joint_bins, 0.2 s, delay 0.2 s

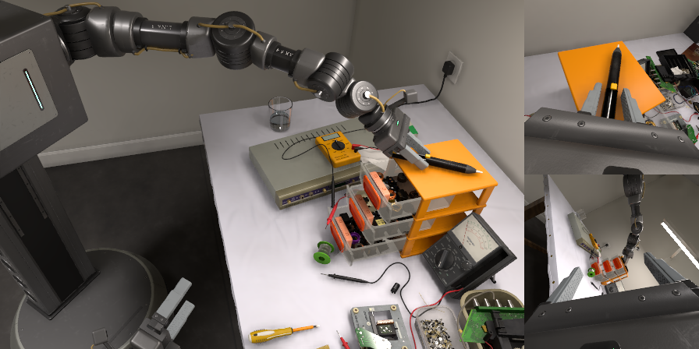R joints 67 22 -114 52 53 57 -158, 614 -47 930, -6 99 11, 18 -10 98, 110. L joints 93 29 -118 32 -26 1 -61, 873 499 987, 80 17 -58, 21 -98 0, 36. Torso joints 701. Camera 960 -313 1649, -39 60 -70, 84 54 -1

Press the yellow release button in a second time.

128 128 128 128 128 128 128 255 140 139 130 154 120 116 130 175 128
